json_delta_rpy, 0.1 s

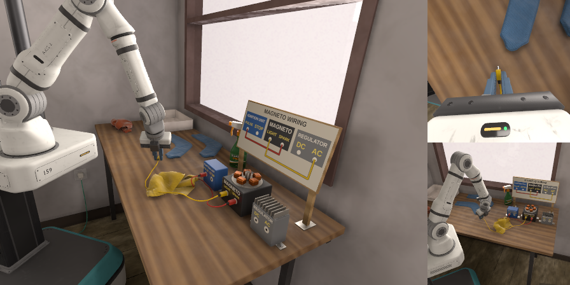R 407 247 39, -13 38 -92, 95 33 0, 11. Base. Camera 863 -562 449, -25 90 -35, 96 28 5

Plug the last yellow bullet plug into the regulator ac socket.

{"arm": {"position": {"x": 3.3, "y": -16.8, "z": 14.7}, "rotation": {"roll": 0.0, "pitch": 0.0, "yaw": -1.5}, "grip": 0.00}}
